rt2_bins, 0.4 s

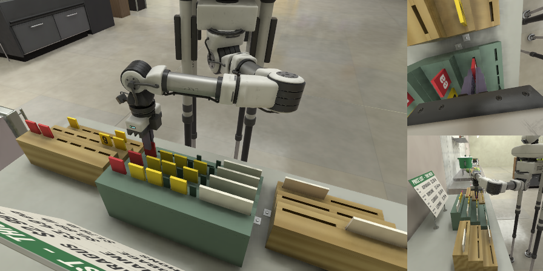R 572 -225 132, 0 -1 -100, -95 31 0, 5. Base. Camera 1110 -39 623, -77 -3 -64, -5 100 1

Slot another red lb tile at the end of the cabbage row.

0 128 128 114 128 128 128 255 128 128 128
